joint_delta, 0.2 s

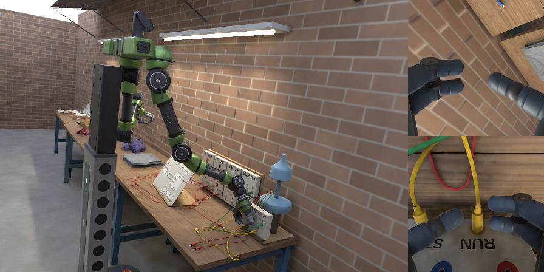R joints 26 18 53 -41 -49 -97, 543 -493 55, 15 0 -99, -11 99 -2, 24, tips 0 -21 129, 12 20 130, -12 20 130. L joints 59 -4 140 0 -105 -91, 360 504 420, 75 -1 -66, -48 69 -55, 24, tips 0 21 130, 12 -20 131, -12 -20 131. Torso joints 822. Base. Camera -534 -1635 808, 54 82 -19, 84 -52 13

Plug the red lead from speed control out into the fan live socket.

R501496510504497494499t500500500i500500500m500500500 L500500500500500500501t500500500i500500500m500500500 B500500500
